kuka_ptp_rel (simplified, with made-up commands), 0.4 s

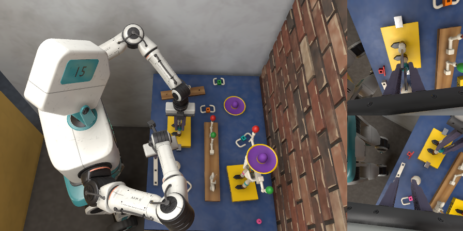R joints 134 38 -128 137 -69 53 -4, 299 -116 215, 1 15 -99, 100 -7 0, 34. L joints 98 16 -114 91 106 -60 134, 443 10 109, -7 -17 -98, 92 -39 1, 20. Torso joints 393. Base. Camera 177 -539 1474, 17 41 -90, 93 -37 1

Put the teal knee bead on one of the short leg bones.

R: PTP_REL {A1 0.39, A2 0.25, A3 0.43, A4 -0.03, A5 0.71, A6 0.51, A7 -0.29}
L: PTP_REL {A1 0.33, A2 0.14, A3 0.22, A4 0.23, A5 0.18, A6 -0.30, A7 0.08}
L: GRIP(34.4)
